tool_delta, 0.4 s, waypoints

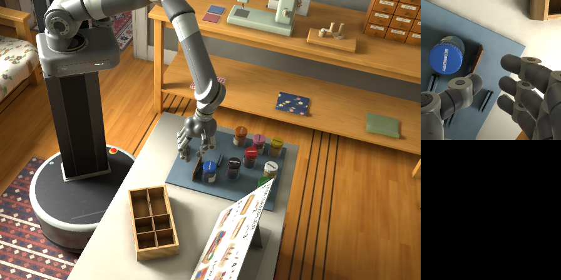R 36 1159 1142, -14 99 -1, -99 -14 -10, 20, tips 0 -23 176, 30 20 178, 0 21 178, -30 21 178. Base. Camera 2087, 6 69 72, 100 -8 0

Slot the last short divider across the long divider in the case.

R458471507500495537501t500500500i500500500r500500500
